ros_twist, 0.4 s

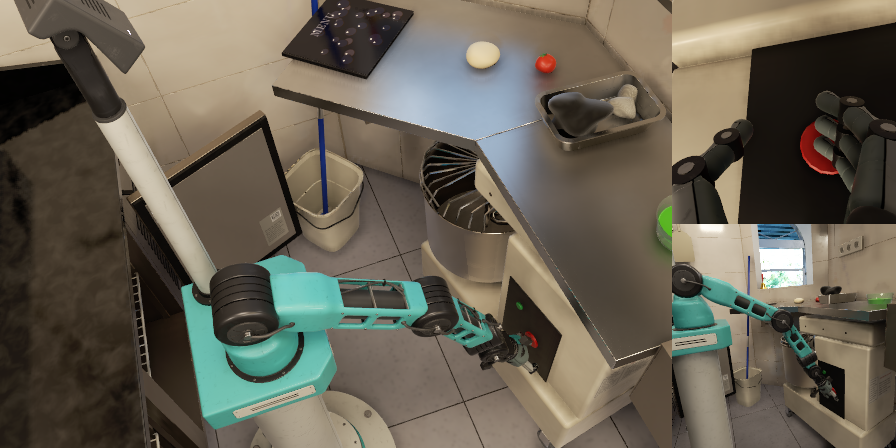R 633 -28 437, 55 3 -83, -7 100 0, 46, tips 0 -31 121, 19 30 123, 0 30 123, -19 29 123. Camera 154 -626 2077, 6 59 -80, 95 -28 -14

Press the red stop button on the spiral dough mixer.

twist: {linear: {x: -0.094, y: 0.006, z: 0.034}, angular: {x: 0.04, y: -0.01, z: -0.02}}
gripper: {position: 0.046}
thumb: {thumb_x: 0.000, thumb_y: 0.000, thumb_z: 0.000}
index: {index_x: 0.000, index_y: 0.000, index_z: 0.000}
middle: {middle_x: 0.000, middle_y: 0.000, middle_z: 0.000}
ring: {ring_x: 0.000, ring_y: 0.004, ring_z: 0.003}
